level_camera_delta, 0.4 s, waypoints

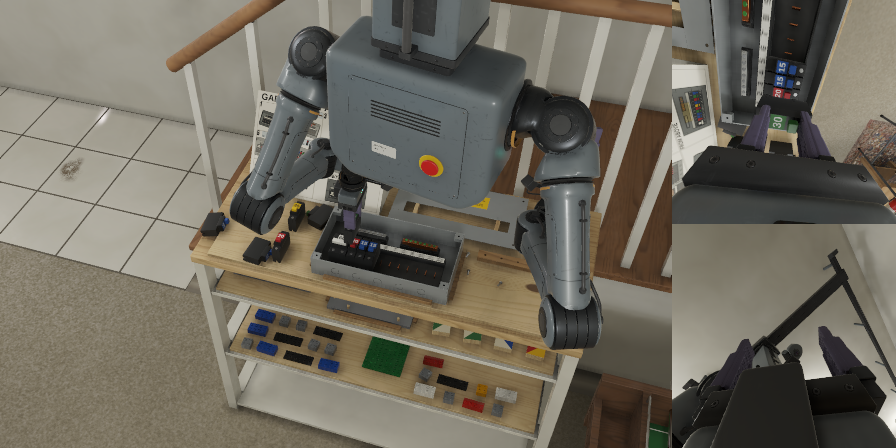R 472 989 1218, 19 -92 34, -18 30 94, 94. L 5 1437 1400, 0 100 0, -32 0 -95, 39. Base. Camera 1625, -2 72 69, 100 3 0

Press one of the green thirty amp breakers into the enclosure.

R500500500 L579520477500500499461 B500500500
